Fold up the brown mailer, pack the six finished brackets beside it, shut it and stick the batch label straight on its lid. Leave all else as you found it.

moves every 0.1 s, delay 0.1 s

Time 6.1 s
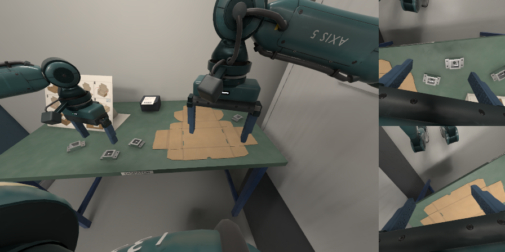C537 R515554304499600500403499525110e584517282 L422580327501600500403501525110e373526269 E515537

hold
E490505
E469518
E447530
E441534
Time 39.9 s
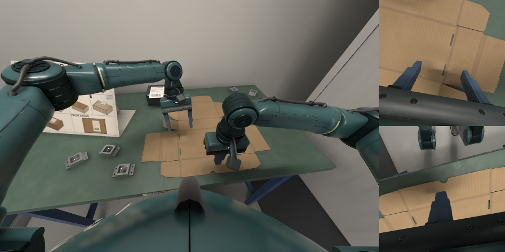C546 R527600303495600499401494487000e605553290 L485598337513596475401510487069e415533304 E500546

R536490535500500502500 L456497521514499498460e461494482
R536490535500501502500 L461508527514499498460
R535491537500501502500 L470521525512499498460
R534493538501500502500 L480531519508499499463
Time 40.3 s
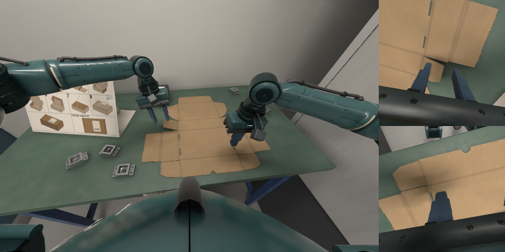C546 R545595320490600498401490488000e613550283 L465600348517599499402517488028e401534297 E500546

R530498541501500502500 L491534511504500500500
R526503544500500503500 L498529504
R522508545 L501516501
R519510546500500502500 L500505500
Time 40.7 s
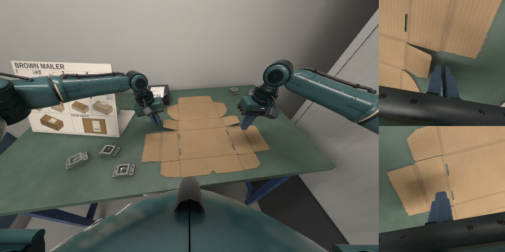C546 R556595337487599498402486488000e612550284 L463611350517598502402517489000e401540298 E500546

R518510547501500502500e484500516
R518512545501500502500e481500518
R514520537e481506515
R509530527500501501500e482510513
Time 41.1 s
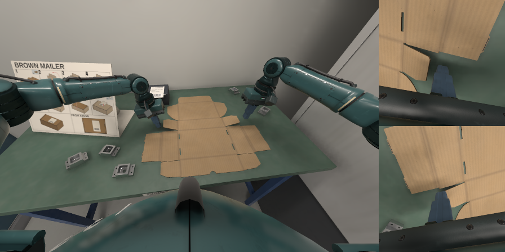C546 R564600356483599498402483488000e604551291 L463611350517598502402517489000e401539297 E500546

R503532515
R498528505 L502500500
R491517500 L507500501
R487504499 L511499502
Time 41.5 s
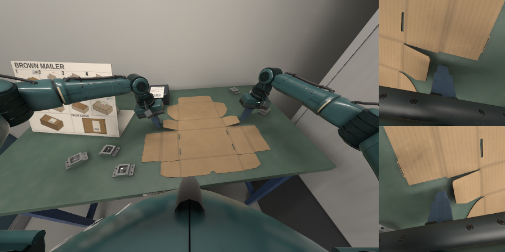C546 R565612362483598497402482489000e600556293 L464612351517598502402517489000e402540298 E500546

R488493498 L511494501500500499500
R490485498500500501500 L509489500500500497500e502494501
R489483498500500504500 L509487501501500495500
R487486498500500506500 L510489501501500494500
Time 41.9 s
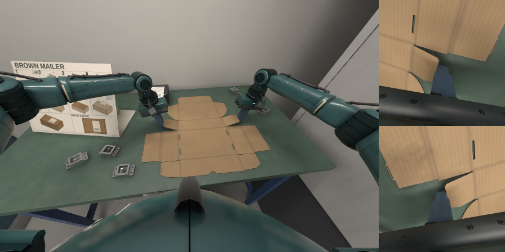C546 R560609361482598498402481489000e600555294 L468609351520598502403520489000e403538299 E500546

R485489498499500507500 L511491501501500494500
R483491498499499508500 L510493501501500494500
R482492498499499508500 L510493502501500494500
R481492498499500507500 L511493502501500494500
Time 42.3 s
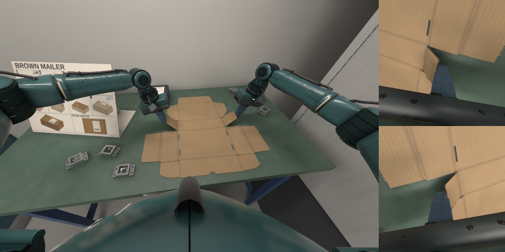C546 R554604360471596497405471488000e600555294 L472605352529596504405529489000e402539298 E500546

R480494498499500505500 L512494502500500495500
R479496498499500504500 L513495501500500496500
R479498497 L515497502
R480500497 L517500502500500499500
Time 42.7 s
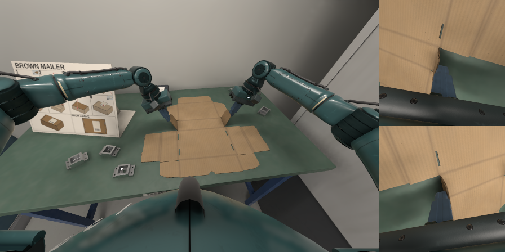C546 R545601359464593496407464489000e598556295 L478602352535594504407535489000e404539299 E500546

R479502498e493498505 L518504502
R479504498 L516507502
R480506497 L514509502
R481509497 L513511502e511503505
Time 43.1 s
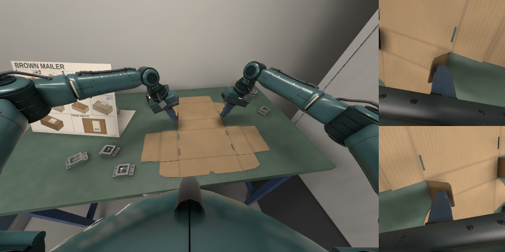C546 R536602358464593496407464489000e594556297 L485604353536593504407536489000e410541302 E500546

R485513498 L512514502e512504505
R487516499 L511515501e509505503
R489518499 L508516501
R492517499 L505516501
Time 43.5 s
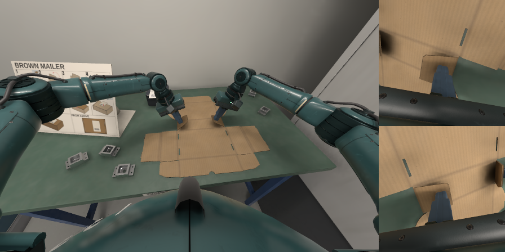C546 R530608357464593496407464489000e591559298 L490610354536593504407536489000e414543304 E500546

R496512500 L502511501
R500502500 L500502500
R503489500500500498500 L497489499497500502500
R506474499501500495500 L495478498493501504500
